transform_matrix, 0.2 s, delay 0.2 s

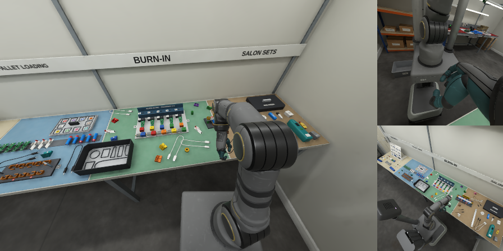R 294 -16 196, -23 -47 -85, -83 56 -8, 13, tips 14 21 90, 14 57 91, 5 37 62. Base. Head 0 48. Camera 18 159 699, 67 0 -74, 0 -100 0
matrix: -0.513 -0.826 -0.232 0.294 -0.685 0.557 -0.470 -0.016 0.518 -0.082 -0.852 0.196; gripper: 0.013; thumb: 0.014 0.021 0.090; index: 0.014 0.057 0.091; middle: 0.005 0.037 0.062
base: 0.000 0.000 0.000
head: 0.000 0.839

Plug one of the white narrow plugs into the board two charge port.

matrix: -0.247 -0.957 -0.154 0.286 -0.805 0.290 -0.518 -0.053 0.540 -0.004 -0.842 0.171; gripper: 0.014; index: 0.014 0.057 0.092
